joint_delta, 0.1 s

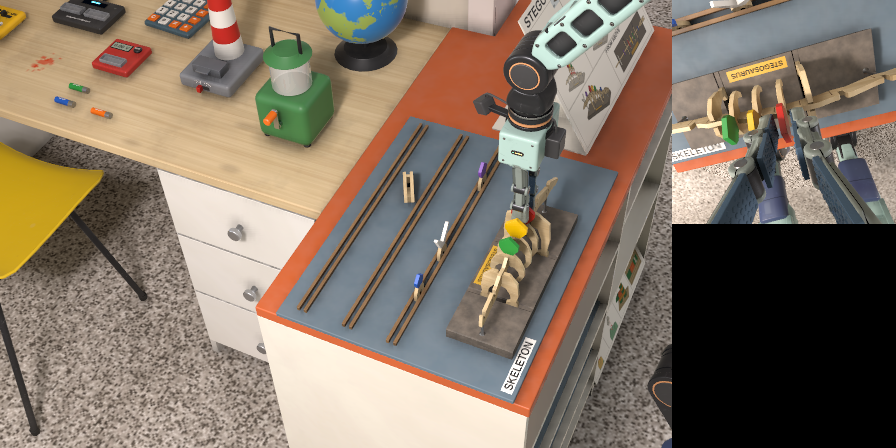R joints -3 20 -4 124 3 36 -3, 416 -5 165, 0 0 -100, 0 -100 0, 16. Torso joints 366. Base. Camera 106 1025 1277, 37 -58 -73, -88 -46 -9

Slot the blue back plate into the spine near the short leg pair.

R499482499495497522502500 B500500500
